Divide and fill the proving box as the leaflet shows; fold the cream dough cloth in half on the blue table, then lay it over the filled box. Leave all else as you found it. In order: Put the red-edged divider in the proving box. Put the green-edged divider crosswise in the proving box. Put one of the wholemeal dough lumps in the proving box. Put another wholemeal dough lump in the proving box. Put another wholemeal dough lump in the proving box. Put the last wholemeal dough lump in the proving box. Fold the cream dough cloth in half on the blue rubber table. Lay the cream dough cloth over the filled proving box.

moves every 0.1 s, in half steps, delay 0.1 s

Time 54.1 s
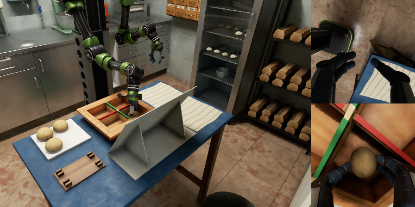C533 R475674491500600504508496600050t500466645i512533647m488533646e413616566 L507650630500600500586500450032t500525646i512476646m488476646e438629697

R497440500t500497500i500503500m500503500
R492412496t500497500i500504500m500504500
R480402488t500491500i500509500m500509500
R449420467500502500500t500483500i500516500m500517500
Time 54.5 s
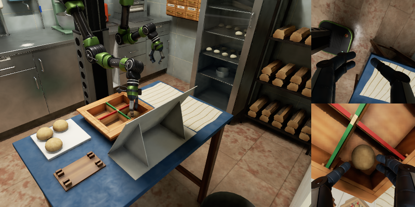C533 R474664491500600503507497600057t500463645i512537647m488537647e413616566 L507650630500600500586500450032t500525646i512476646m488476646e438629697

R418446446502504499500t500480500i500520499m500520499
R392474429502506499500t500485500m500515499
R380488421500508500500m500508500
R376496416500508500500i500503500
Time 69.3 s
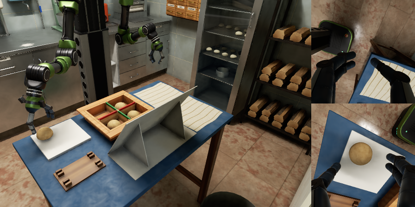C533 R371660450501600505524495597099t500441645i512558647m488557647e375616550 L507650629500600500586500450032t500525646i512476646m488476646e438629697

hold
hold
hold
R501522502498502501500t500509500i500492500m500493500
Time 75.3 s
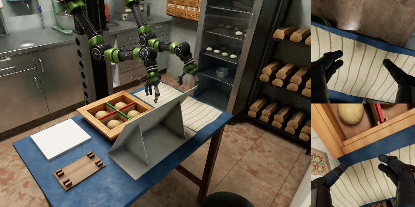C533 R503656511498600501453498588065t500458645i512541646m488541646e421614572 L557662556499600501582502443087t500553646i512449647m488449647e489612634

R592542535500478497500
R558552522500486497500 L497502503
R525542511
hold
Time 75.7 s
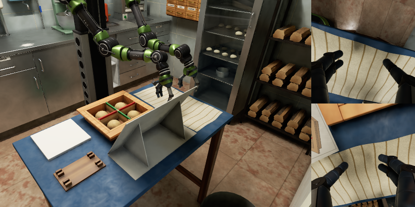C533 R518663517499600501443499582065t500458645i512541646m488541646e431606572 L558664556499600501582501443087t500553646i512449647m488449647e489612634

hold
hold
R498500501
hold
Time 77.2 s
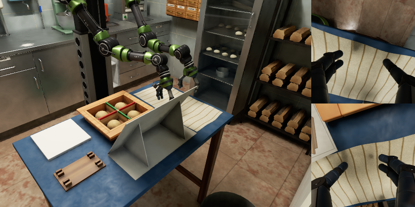C533 R518666516500600501443499582069t500456645i512543647m488542646e432606572 L558666555499600501582501442087t500553646i512449647m488449647e489612634

R493566504 L499566496
R495552504500502500500 L498552501
R497536503 L498536501
R497518503
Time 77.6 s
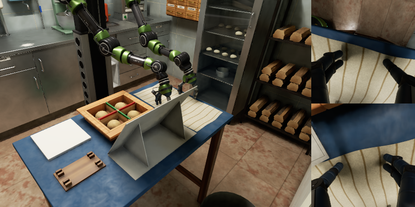C533 R518677517499600501445499583087t500447645i512551647m488552646e433605571 L558677555499600501580501440087t500553646i512449647m488449647e490610633

hold
L497502503
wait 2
Ri500501500 Li500499500
R497502500 L497504503m500499500
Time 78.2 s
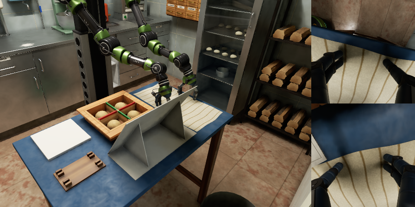C533 R518679517499600500445499583088t500447645i512551646m488552646e433605571 L558678555500600500580500440087t500553646i512449647m488449647e490610633

hold
R498504501 Lt500501499
hold
hold
Rt500500501 Li500498500
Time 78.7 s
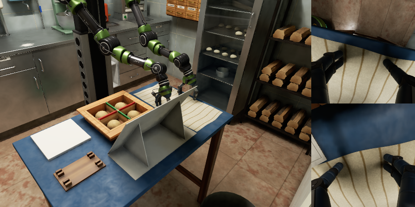C533 R518679517499600501445499583088t500447645i512552646m488552646e434604571 L558678555500600500580501440087t500553645i512449646m488449647e491610632

Rm500500501 Lm500498500
hold
Lt500500501
Rt500499500
R497504503
Li500498500m500498500
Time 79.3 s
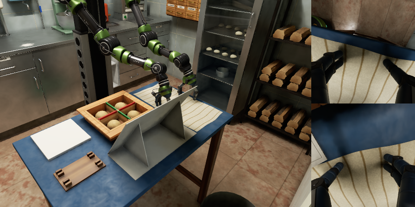C533 R518678517499600500445499583087t500447646i512552646m488552647e434604571 L558678555500600500580501440088t500553645i512449647m488448647e491610632

Rt500502500i500495500m500497500 Lt500496500i500503500m500503500
Rt500503500m500496500 Li500505500m500505500
Ri500495500 L497506503t500495500
R497502503t500504500i500495500m500495500 Lt500495500i500506500m500505500
Ri500494500 Lt500495500m500506500
Rt500504500m500495500 L498504501t500495500
R497504500t500504500i500495500m500495500 Lt500494500i500506500
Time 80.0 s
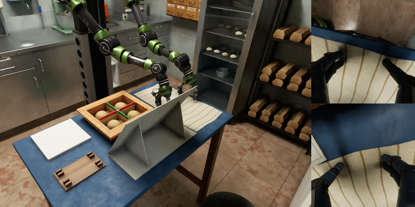C533 R517678517499600501445499583082t500449646i512546646m488550646e433605571 L558679555500600500580500440083t500551645i512450646m488451646e491610632

Rt500505500i500495500m500495500 Lm500506500
Rm500494500 Lt500494500i500506500
Rt500505500i500495500 Lt500494501i500506501m500506501
Rt500505500i500494500m500494500 Lt500494501i500506501m500506501
Rt500505500
R497502500t500505500m500494500 Lt500495500m500505500
Rt500505500i500500501 Li500505500m500505500
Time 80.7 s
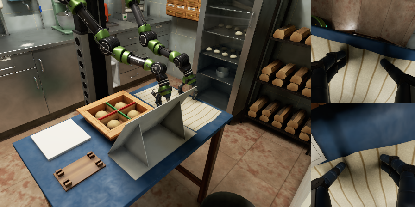C533 R517679517499600501445499584075t500452645i512544646m488546646e433604571 L558678555500600500580500440075t500547646i512455647m488455647e491610632

R497504500t500505500m500494500 Lt500495500
Rt500505500 Lt500495500i500501500m500505500
Rt500505500m500495500 Lm500505500
Rt500505500m500495500 Lt500495500
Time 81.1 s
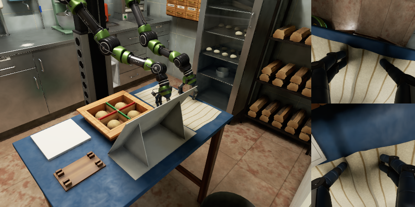C533 R518678517499600501445499584069t500456645i512544647m488542646e434604571 L558678554500600500580501440072t500545645i512455647m488456647e491610632

R497504503t500505500m500495500 Lt500495500
Rt500505500m500495500 L497504503t500495500
Rt500505500m500495500 Lt500495500
Rt500505500m500495500 Lt500500501i500501500
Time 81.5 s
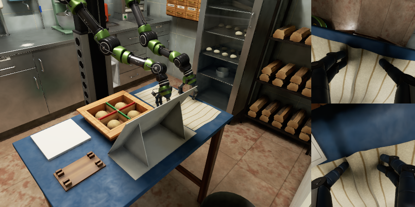C533 R518678517499600501445499584063t500460645i512544647m488537646e434604571 L558678554500600500580500440071t500544645i512455647m488457647e491610632

Rt500505500m500495500 Lt500494500i500505500m500505500
Rt500505500m500495500 Lt500486498i500511499m500510499
Rt500505500 L497506503t500480496i500515498m500514498
Rt500505500m500495500 Lt500481496i500515498m500516498
Rt500505500 Lt500484497i500514499m500517498
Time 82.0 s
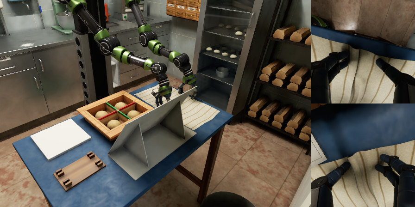C533 R518678517499600500445499583057t500464645i512544647m488533646e434604571 L558678555499600500580501440054t500533644i512462646m488461646e491610632

R497504500t500505500m500495500 Lt500488498i500513499m500518498
Rt500505500i500501500 Lt500491499i500510499m500517498
Rt500505500m500499500 Lt500492499i500510499m500514498
Rt500505500 Lt500493498i500511498m500511498
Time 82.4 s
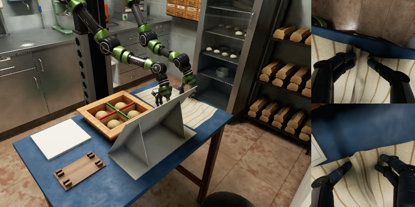C533 R518678517499600501445499583054t500467646i512544647m488533647e434604571 L557679555499600501580501440023t500516641i512475645m488477644e491610632

Rt500505500m500499500 Lt500493498i500511498m500510498
Rt500506500m500499500 Lt500494499i500509499m500508499
R495504504m500499500 Lt500495499i500507499m500507499
R495504504500500500500t500506500m500499500 L500502503t500495500i500506499m500506499
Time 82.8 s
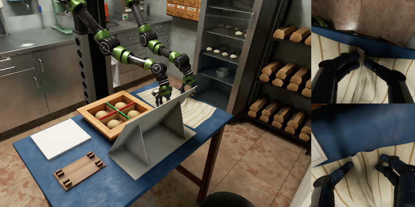C533 R518678516499600500445499584052t500470646i512545647m488534647e433604571 L557679555499600501580501440006t500509640i512485643m488487643e491610632

Rt500506500 Lt500495500i500506499m500507499
Rt500507500 Li500506499
Rt500507499 Lt500495499i500506499m500508498
Rt500507499 Lt500494498i500507499m500509498
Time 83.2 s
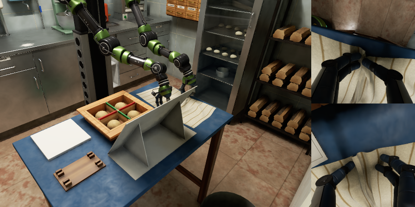C533 R518678517500600500445500584048t500474646i512544647m488534647e433605571 L557679555499600500580501440001t500506641i512488644m488488644e491610632

Rt500507499 Li500507498m500510497
Rt500506500 Lt500493497i500508497
Rt500506500 Li500508497m500510497
R496506501t500506500
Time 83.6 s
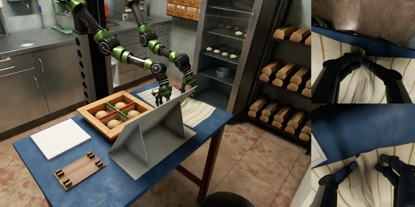C533 R518678517500600500445500584041t500480646i512544647m488533647e433605571 L557679555499600500580501440000t500505641i512489644m488488645e491610632

Rt500507499
R495506504t500507499 L500504500
Rt500507499
Rt500507500
Rt500506500
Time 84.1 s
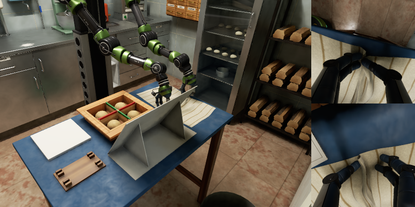C533 R518678517500600500445500584035t500486646i512544647m488533647e433605571 L557679555499600500580501440000t500505641i512489644m488488645e491610632

Rt500506500 L500502503m500511496
Rt500508499
R495506504t500508499 L498504501t500493497
Rt500508499
Rt500508499
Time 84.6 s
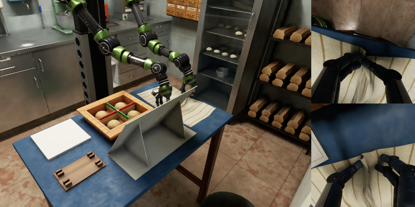C533 R518678516500600500445500584029t500492647i512544647m488533647e433605571 L558679555499600500580501440000t500505641i512489644m488489645e491610632

Rt500508496i500494500m500494499
Rt500514492i500488499m500488498
Rt500517490i500484498m500484497 Li500508497
hold
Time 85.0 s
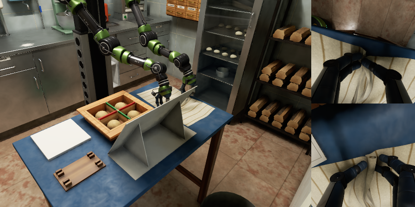C533 R517678517499600501445499584013t500503642i512541646m488526646e433605571 L558679555499600500580501440000t500505641i512490644m488489645e491610632

Ri500487499m500491498
Rt500505498i500490499m500492498
Rt500504499i500491499m500491498
hold
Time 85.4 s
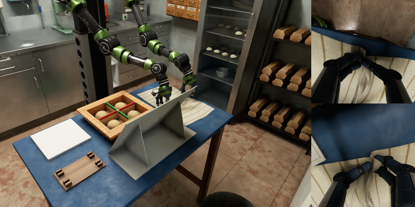C533 R517679517499600501445499584000t500510638i512531646m488522645e433605571 L557679555499600500580501440000t500505641i512490644m488489645e491610632

Ri500493499m500490498
Rt500502499 Lt500494498i500506498m500509497
Ri500498500m500491498 Lt500495498m500508497
R497496500t500501500i500499500 L498498501t500496499i500505499m500508498
R497484500m500492498 L498486501
R497470500t500501500 L498470501m500507498
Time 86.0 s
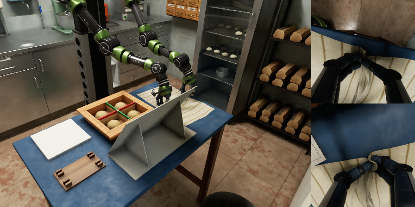C533 R518678517499600501445499584000t500510639i512526645m488521646e433605571 L558679555499600500580501440000t500505641i512490645m488489645e491610632

R497452500t500501500m500493498 L498454501m500507498
R497446503 L497446503t500497499i500503499
R497448503t500501500 L497448503i500503499m500504499
R497460503i500501500 L497460503
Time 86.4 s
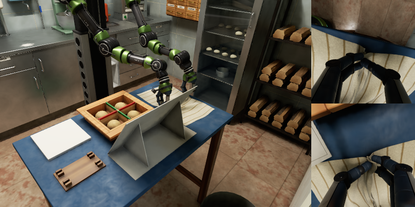C533 R518673517499600500445499584000t500509640i512526645m488521646e432606572 L558673554499600500580501440000t500503641i512493644m488494644e490611633

Rt500500499 L498476501t500504504i500499502m500500502
Li500499503m500500502
Lt500502503i500500502m500501501
Rt500501500i500499500 Li500503501m500502501
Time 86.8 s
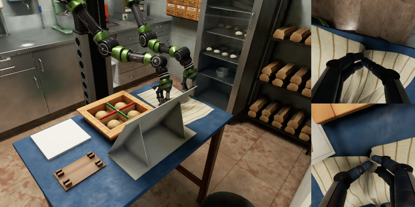C533 R517668517499600500445499583000t500509640i512527645m488520646e431607572 L558668555499600500580501440000t500506644i512493646m488494646e490611633

Lt500498499i500502499m500502499
Lt500494497i500505498m500505498
Lt500489495i500508496m500509496
R497508503 L495502504t500492496i500505497m500506497
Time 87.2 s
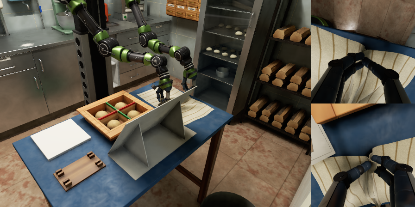C533 R517668517499600500445499584000t500508640i512526645m488520646e431607572 L558668555499600500580501440000t500505644i512495646m488496646e490611633

R497524503 L492506506t500506500i500493500m500493500
R497538503 L489510509t500522502i500481501m500479501
R497546503 L488510510t500528502i500475502
R497540503 L489508509i500479501m500479500
